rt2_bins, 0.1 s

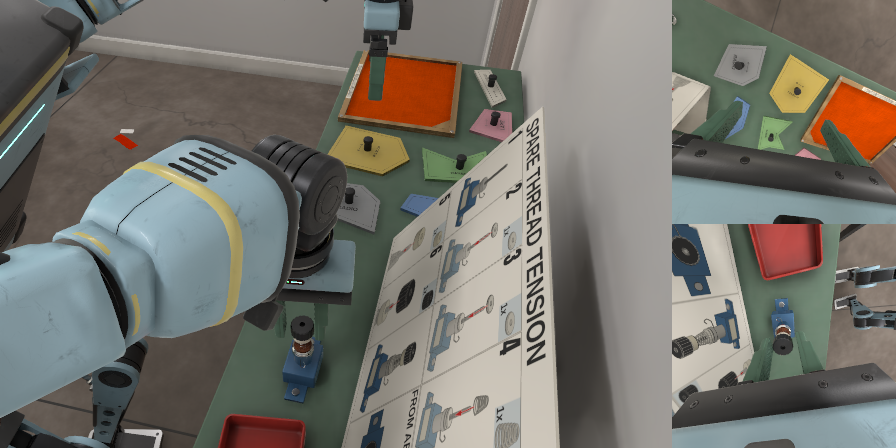R 519 -132 92, 1 1 -100, -100 1 -1, 34. L 594 295 180, 0 0 -100, 0 100 0, 110. Camera 567 -493 602, -2 72 -69, 100 6 3

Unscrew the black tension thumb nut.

0 128 127 128 129 129 142 214 128 128 128 128 128 128 0
